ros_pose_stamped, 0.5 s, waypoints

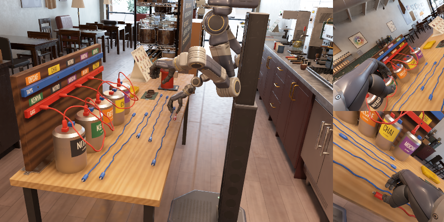R 278 -207 56, 7 9 -99, 100 1 7, 21, tips 15 29 125, 21 65 125, 4 65 126, -13 65 122, -28 67 109. L 294 269 398, 37 -30 -88, -78 41 -47, 27, tips 15 -26 124, 21 -67 125, 4 -68 125, -12 -68 122, -27 -70 109. Base. Camera 87 1467 734, 13 -92 -37, -99 -16 4
right_pose: {position: {x: 0.2781, y: -0.2070, z: 0.0559}, orientation: {x: -0.702, y: -0.709, z: -0.056, w: 0.010}}
right_gripper: {position: 0.0206}
right_thumb: {thumb_x: 0.0153, thumb_y: 0.0293, thumb_z: 0.1245}
right_index: {index_x: 0.0209, index_y: 0.0647, index_z: 0.1254}
right_middle: {middle_x: 0.0039, middle_y: 0.0651, middle_z: 0.1256}
right_ring: {ring_x: -0.0129, ring_y: 0.0650, ring_z: 0.1218}
right_little: {little_x: -0.0278, little_y: 0.0671, little_z: 0.1094}
left_pose: {position: {x: 0.2935, y: 0.2687, z: 0.3979}, orientation: {x: -0.493, y: 0.835, z: -0.231, w: 0.083}}
left_gripper: {position: 0.0266}
left_thumb: {thumb_x: 0.0154, thumb_y: -0.0259, thumb_z: 0.1243}
left_index: {index_x: 0.0208, index_y: -0.0672, index_z: 0.1255}
left_middle: {middle_x: 0.0040, middle_y: -0.0678, middle_z: 0.1252}
left_ring: {ring_x: -0.0121, ring_y: -0.0683, ring_z: 0.1216}
left_little: {little_x: -0.0273, little_y: -0.0700, little_z: 0.1095}
base: {forward: 0.0000, left: 0.0000, turn_left: 0.000}

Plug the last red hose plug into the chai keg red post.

right_pose: {position: {x: 0.2685, y: -0.2071, z: 0.0123}, orientation: {x: -0.706, y: -0.707, z: -0.053, w: 0.006}}
right_gripper: {position: 0.0210}
right_thumb: {thumb_x: 0.0154, thumb_y: 0.0290, thumb_z: 0.1246}
right_index: {index_x: 0.0209, index_y: 0.0637, index_z: 0.1254}
right_middle: {middle_x: 0.0039, middle_y: 0.0644, middle_z: 0.1256}
right_ring: {ring_x: -0.0129, ring_y: 0.0649, ring_z: 0.1218}
right_little: {little_x: -0.0277, little_y: 0.0670, little_z: 0.1094}
left_pose: {position: {x: 0.2932, y: 0.2688, z: 0.3980}, orientation: {x: -0.492, y: 0.835, z: -0.231, w: 0.084}}
left_gripper: {position: 0.0269}
left_thumb: {thumb_x: 0.0155, thumb_y: -0.0257, thumb_z: 0.1245}
left_index: {index_x: 0.0207, index_y: -0.0670, index_z: 0.1255}
left_middle: {middle_x: 0.0040, middle_y: -0.0672, middle_z: 0.1253}
left_ring: {ring_x: -0.0122, ring_y: -0.0690, ring_z: 0.1216}
left_little: {little_x: -0.0273, little_y: -0.0702, little_z: 0.1095}
